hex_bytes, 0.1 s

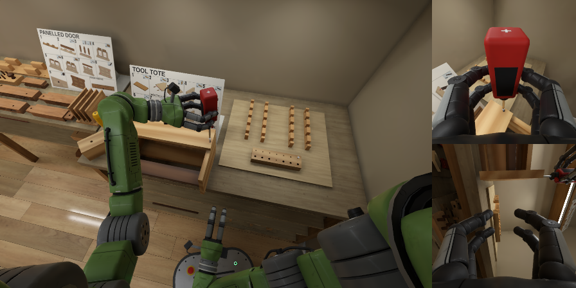R 11 720 186, 21 -7 97, -1 -100 -7, 36, tips 18 -26 147, 18 26 146, -18 26 146, -18 -26 146. L -20 452 422, 90 33 29, 30 -1 -95, 35, tips 20 25 146, 18 -25 145, -18 -24 144, -18 26 146. Base. Camera 1560, 0 83 56, 100 0 0

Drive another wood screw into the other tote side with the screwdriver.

800800800800800800B67800800800800800800800800800800800800800800800800800800D7F800800800800800800800800800800800800800800800
